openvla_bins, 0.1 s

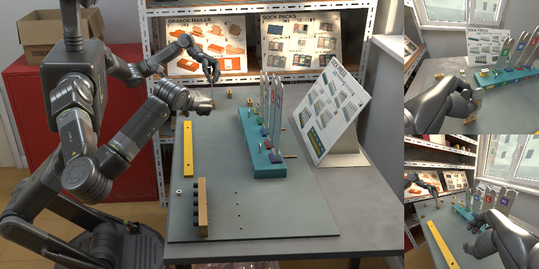R -28 -74 1260, -13 45 88, 83 -43 35, 28, tips 15 25 125, 23 69 126, 6 68 126, -10 40 66, -22 39 59. L 43 -243 1798, 6 98 -19, -100 6 1, 0, tips 15 -39 125, 24 -53 125, 7 -53 127, -10 -41 59, -20 -38 55. Base. Camera 807, -4 -87 -48

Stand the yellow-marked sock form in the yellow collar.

128 128 128 128 128 128 74 128 128 128 128 128 128 128 128 128 128 128 128 128 128 128 128 121 124 128 128 128 1 128 128 128 128 128 128 128 128 128 128 128 128 128 128 128 128 128 128
